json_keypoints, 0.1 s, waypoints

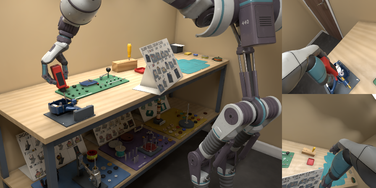R 597 68 567, 0 0 -100, 100 0 0, 119, tips 21 -14 152, 30 130 154, 6 130 155. L 300 809 184, -3 -22 -97, 16 -96 22, 36, tips 21 -29 153, 29 -84 154, 5 -85 154. Base. Camera -923 989 584, 83 -42 -37, -44 -90 3
{"right": {"points": [597.0, 67.9, 686.8, 527.7, 68.0, 566.7, 666.7, 67.8, 567.0], "thumb": [21.3, -13.6, 151.9], "index": [29.9, 129.6, 153.6], "middle": [5.8, 130.3, 154.5]}, "left": {"points": [303.7, 835.8, 301.3, 304.2, 782.2, 190.4, 295.5, 835.8, 178.4], "thumb": [21.1, -28.8, 153.1], "index": [29.3, -84.4, 154.2], "middle": [5.2, -85.4, 153.6]}, "base": [0.0, 0.0, 0.000]}

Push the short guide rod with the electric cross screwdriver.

{"right": {"points": [597.1, 67.5, 686.7, 527.7, 67.6, 566.6, 666.7, 67.6, 566.8], "thumb": [21.2, -13.5, 151.9]}, "left": {"points": [302.7, 835.8, 302.4, 302.1, 789.0, 189.9, 295.6, 829.3, 180.9], "thumb": [22.9, -61.9, 143.1], "index": [29.1, -62.0, 147.3], "middle": [5.8, -71.9, 148.2]}, "base": [-0.4, 0.3, 0.001]}
